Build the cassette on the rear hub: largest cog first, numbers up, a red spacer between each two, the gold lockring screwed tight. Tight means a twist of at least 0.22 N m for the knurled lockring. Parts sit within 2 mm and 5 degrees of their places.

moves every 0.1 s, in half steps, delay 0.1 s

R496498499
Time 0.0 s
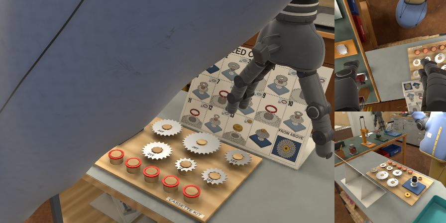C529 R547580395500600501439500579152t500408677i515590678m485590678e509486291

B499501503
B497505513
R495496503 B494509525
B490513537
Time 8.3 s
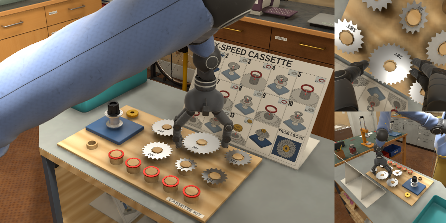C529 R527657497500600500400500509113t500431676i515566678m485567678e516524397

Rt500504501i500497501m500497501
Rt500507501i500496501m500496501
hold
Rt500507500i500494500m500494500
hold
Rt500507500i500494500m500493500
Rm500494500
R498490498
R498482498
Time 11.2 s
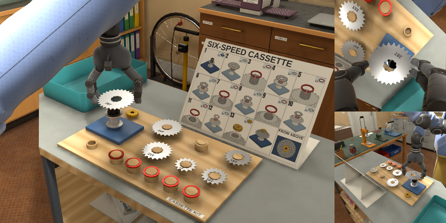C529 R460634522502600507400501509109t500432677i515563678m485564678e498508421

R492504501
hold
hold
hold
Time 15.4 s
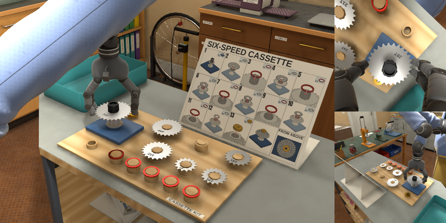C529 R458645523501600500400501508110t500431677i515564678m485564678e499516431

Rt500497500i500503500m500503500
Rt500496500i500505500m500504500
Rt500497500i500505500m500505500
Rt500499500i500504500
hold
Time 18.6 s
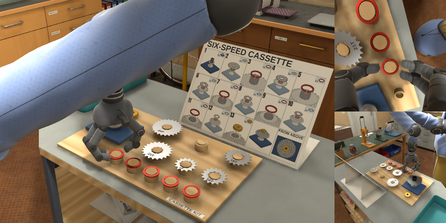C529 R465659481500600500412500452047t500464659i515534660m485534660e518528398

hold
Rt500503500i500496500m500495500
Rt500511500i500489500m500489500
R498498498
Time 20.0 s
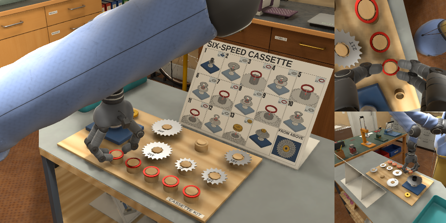C529 R465659481500600500412500452033t500471658i515526660m485526660e518528398

R497456504504500503500
R496438518e497488481
R493424537502500500500e486474502
R487424563502500500500
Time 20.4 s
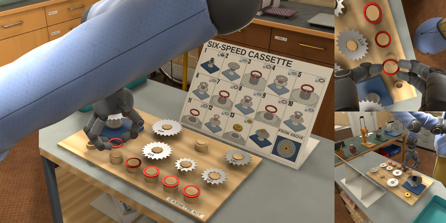C529 R464649484499600502412500452033t500471658i515526660m485526660e517526394

R485434581
R483448595502500502500
R482462598504500503500
R485478595
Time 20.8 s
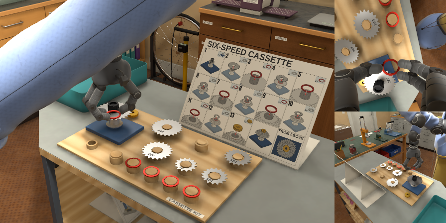C529 R461636502498600503412499452033t500471658i515526660m485526660e509515404

R486492587504500501500e479498566
R488504573506500501500
R491512553506500503500
R494516529
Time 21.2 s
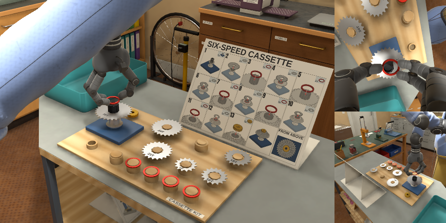C529 R459635520497600505412500452033t500471658i515526660m485526660e502512419

R496514512504500501500
R498508502
hold
hold
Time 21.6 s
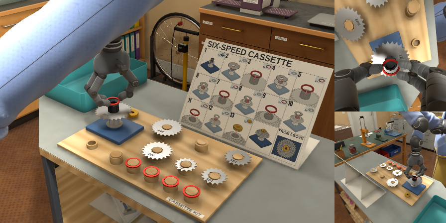C529 R458638523496600506413500452033t500471658i515526660m485526660e502514423

hold
R498502498
R499506496
R499506496
R498504498
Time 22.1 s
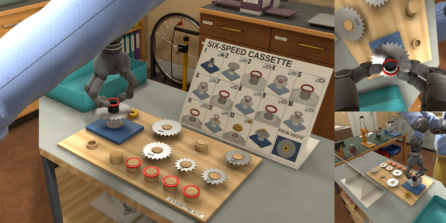C529 R459639523496600507413500452033t500471658i515526660m485526660e502515422

R498500502
R496500501498500498500
R496500501494500497500i500497498m500498500
R496500499493500495500
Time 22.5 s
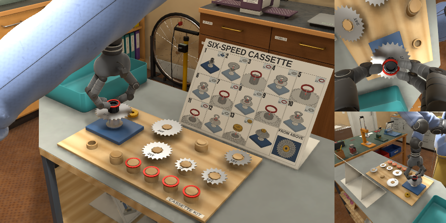C529 R459640523496600506413500452033t500471658i515526660m485526660e502515424

R496500499
hold
R498496498500500500500
hold
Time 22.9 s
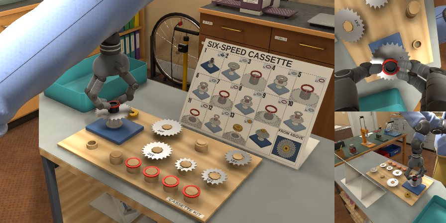C529 R459641523499600503412500452033t500471658i515526659m485526660e500513427

hold
R496500499
R496502497
R498508498
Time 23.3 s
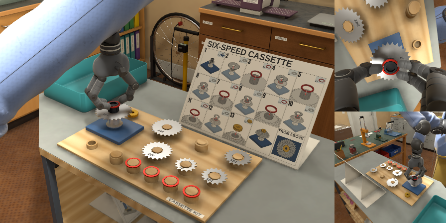C529 R459641523499600503412500452033t500471658i515526659m485526660e499513427

R498512500
R498514500
R496512497
R496510497
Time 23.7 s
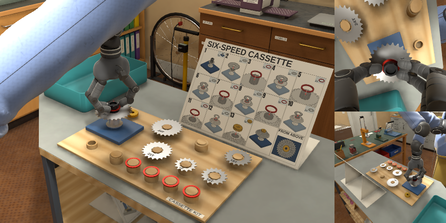C529 R459644523499600503413500452033t500471658i515526659m485526660e500514428

R498506498t500502500i500498500m500499500
Rt500501500i500499500
Rt500499500i500501500m500501500
Rt500498500i500502500m500502500
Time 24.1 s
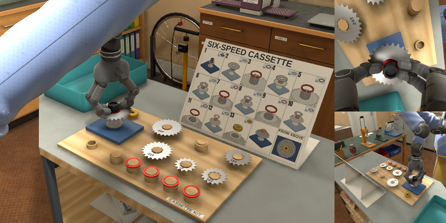C529 R459646523499600503413500452033t500470659i515526660m485526660e500515429

Rt500496500i500504500m500504500
Ri500504500m500505500
Ri500503500
hold
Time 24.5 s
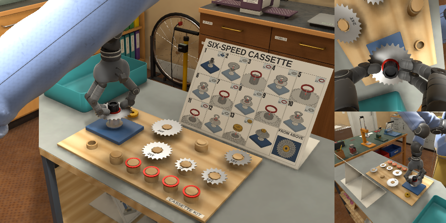C529 R459646523499600503413500452041t500467659i515530660m485530660e500515428

hold
hold
R500486498
R506472499t500497500i500504501m500503500
R525458495498498500500t500494506i500512513m500512512
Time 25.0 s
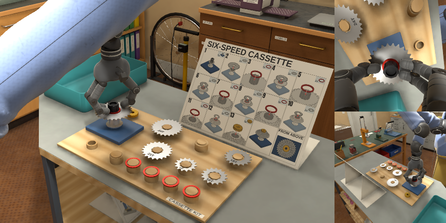C529 R459644523499600503413500452042t500466659i515531660m485532660e500515428

R549452493t500486516i500517517m500517517
R578462493t500475516i500523514m500523514e519504464
R598480490498500498500t500476510i500516505m500518506e525514467
R609502489i500514502m500517502
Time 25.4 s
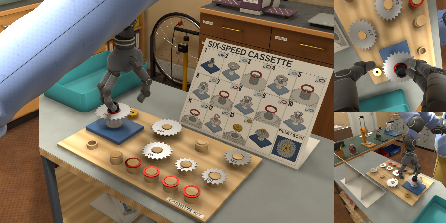C529 R472636522498600502413499451087t500446675i515554677m485557677e502513421

R604516490m500510501
R590530488498498498500t500498499m500502500
R578538489i500502500
R556544492499498496500t500499500m500497500
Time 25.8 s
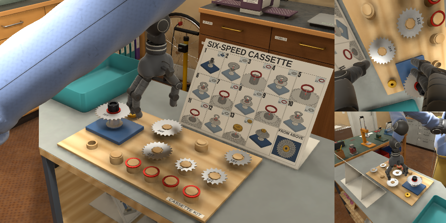C529 R494641520498600501414499450108t500435676i515564678m485567678e507517416

R533542495
R514532498m500499500
R504520499
R498508498
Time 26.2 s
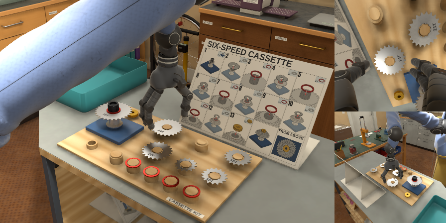C529 R501650519499600500414499449108t500434676i515564678m485565678e509521417

R496500497500500498500
hold
hold
R498508500
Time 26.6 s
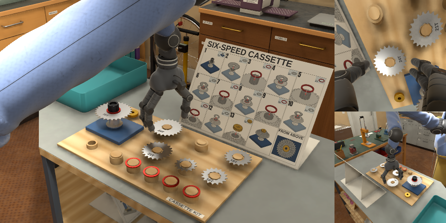C529 R501650519500600500414500449108t500434676i515564678m485565678e509521417

R498520498e509522507
R498524498
R498520498
R498514500
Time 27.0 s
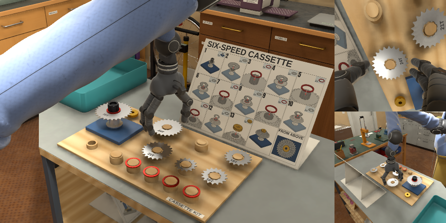C529 R501655519500600500414500449108t500434676i515564678m485565678e510524418

R496508499
hold
hold
Rt500504500i500495500m500496500
Rt500505500m500495500
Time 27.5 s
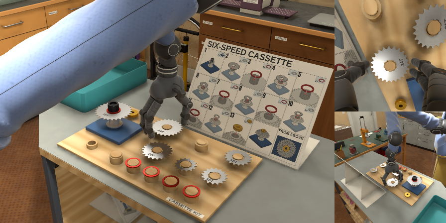C529 R501657519500600500414500449108t500434676i515564678m485565678e510525419

Ri500495500m500495500
Rt500503500i500495500m500495500
Rm500495500
Rt500502500
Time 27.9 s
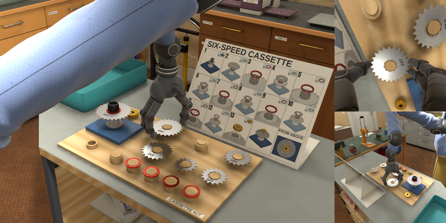C529 R501657519500600500414500449098t500439676i515558678m485559678e510525419

Rt500499500i500499500
Rt500502500i500497500
Rt500505500i500496500m500497500
hold
Rt500506500i500495500m500495500
Ri500494500
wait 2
R498492498
R498484498502500500500
R496470499
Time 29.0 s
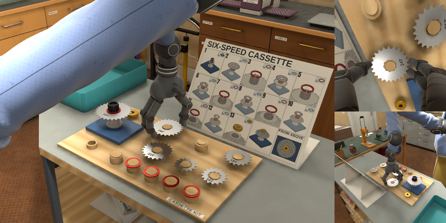C529 R501657519500600500414500449093t500440676i515556678m485556678e510525419

R492454499502500502500
R476436501502500502500
R459422502504500501500
R435422505
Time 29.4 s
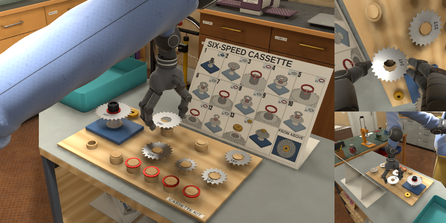C529 R499648519499600502414500449093t500440676i515556678m485556678e509521415

R416434506502500502500e483476504
R402450508e486484512
R398464508502500502500
R400478508502500502500
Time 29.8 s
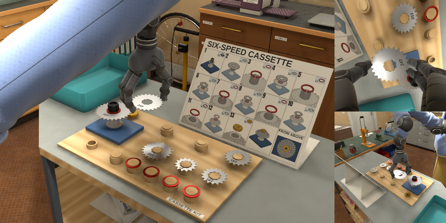C529 R482634521498600504414501449093t500440676i515556678m485556678e505514414

R404490505501500504500
R423504503501500504500
R443512504
R465516501502500502500
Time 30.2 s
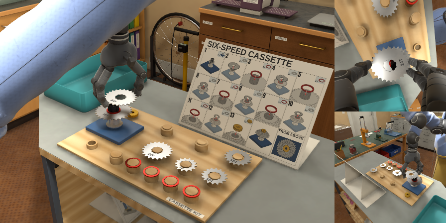C529 R463632522497600505414500449093t500440676i515556678m485556678e501511420

R484514500
R492508499502500502500
hold
hold
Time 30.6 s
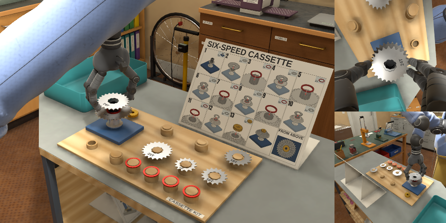C529 R458636523496600506414500449093t500440676i515556678m485556678e501512422

hold
R498500498
R499506496502498500500
R499506496
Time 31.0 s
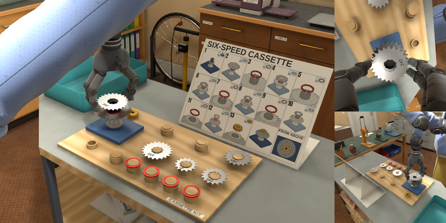C529 R458636523496600506414500449093t500440676i515556678m485556678e501512422

R498504498
hold
R496498501498500498500
R496496501495500495500
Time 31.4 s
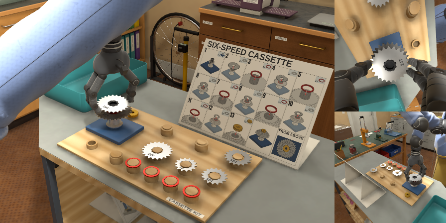C529 R458638523496600507414500449093t500440676i515556678m485556678e502513422

R496498501491500495500
R496498499493500495500
R498500498494500497500
R498498498
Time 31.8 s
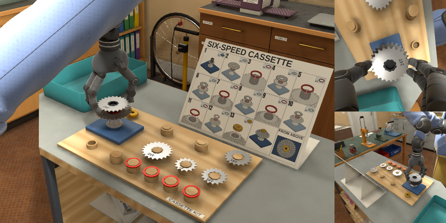C529 R458638523499600502414500449093t500440676i515556678m485556678e498511426

hold
hold
R498498498498500498500
R496500499496500497500
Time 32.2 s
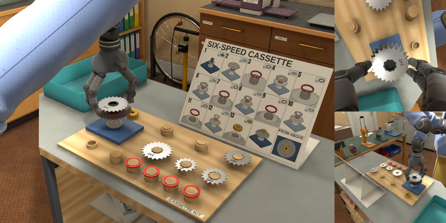C529 R458638523499600501414500449093t500440676i515556678m485556678e497510427

R496504499
R498506498
R498504498e510514503
R498502498
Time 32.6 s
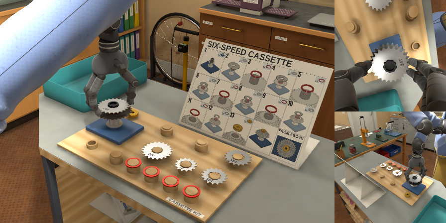C529 R458640523500600499414499449093t500440676i515556678m485555678e496510430

R498502498
R496504497t500504500i500496500m500497500
Rt500501500i500499500m500499500
Rt500499500i500501500m500501500
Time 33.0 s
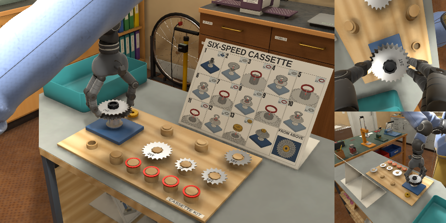C529 R458641523500600499414499449094t500439676i515556678m485555678e497512430

Rt500498500i500502500m500502500
Rt500497500i500504500m500504500
Rt500496500i500506500m500506500
Rt500498500
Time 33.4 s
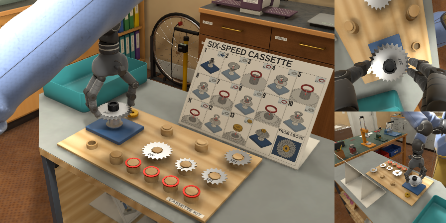C529 R458641523500600499414500449099t500437676i515559678m485558678e497512430

R498498500
hold
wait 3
R501488492
R507478481500498500500t500508500i500495500m500496500
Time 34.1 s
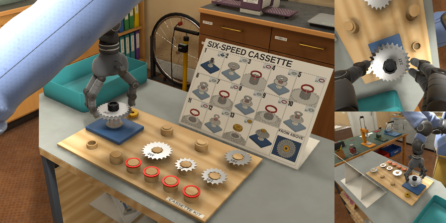C529 R458641523500600499414500449104t500436676i515562678m485562678e497512430

R518476458500494500500t500515500i500488500m500488500
R531478436500492500500i500488500
R540484417500492500500t500507500i500488498m500488499
R546490405500492500500i500488491m500488491
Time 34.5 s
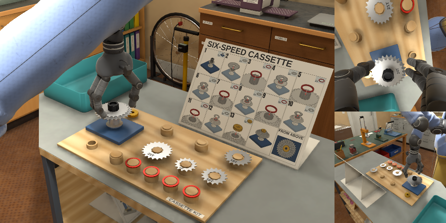C529 R464637513500600499417500445080t500449676i515551678m485551678e501511420

R548498404500492500500t500506495i500488487m500488487e550532400
R548504404500492500500t500511489i500489485m500489484e550542400
R548510404498492498500t500512484i500496492m500496492e546546403
R548514402498492498500t500507490i500498495m500497495
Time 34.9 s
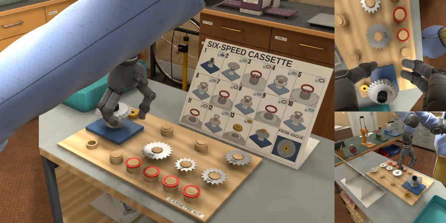C529 R475638492499600501420500440054t500459669i515535663m485535663e512517397

R548520404498492500500t500501497
R548526406498492500500t500499500i500499499m500499499
R542536417498492498500t500501497
R532542430496494497500t500501501i500498500m500499499
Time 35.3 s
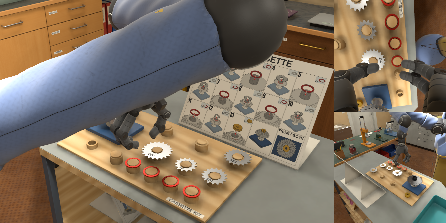C529 R485643472499600501424500435049t500462661i515534660m485534660e521531374

R523544449496494497500t500501500i500500501m500501500e518552458
R515542466498492498500t500501498i500501500m500501500e506520475
R507532481498494498500t500501497i500501500m500501500e497494490
R501518492e496488501
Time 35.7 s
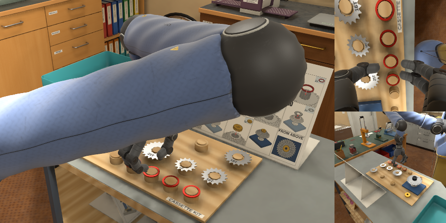C529 R490653462499600501428500431047t500464659i515534660m485534660e525542363

R498508498e500498500
Re503504496
R498498498
hold
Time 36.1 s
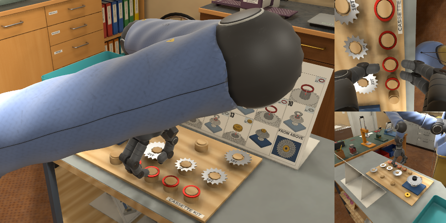C529 R491655462500600500428500431047t500464658i515534660m485534660e524539364

R496498499
R498508500e500500500
R498516498e497494504
R498516498e497490504
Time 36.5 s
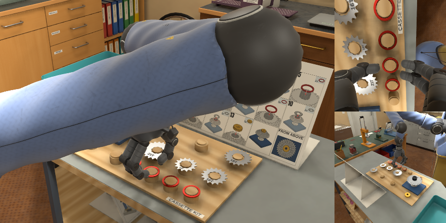C529 R491657462500600500428500431047t500464658i515534660m485534660e524538364

R498512500e498490502
Re498496500
hold
hold
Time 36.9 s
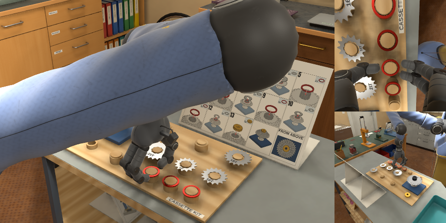C529 R491660462500600500428500431047t500464658i515534660m485534660e523535366

Rt500503500i500496500m500496500
Rt500511500i500488500m500488500
hold
Rt500505500i500495500m500495500
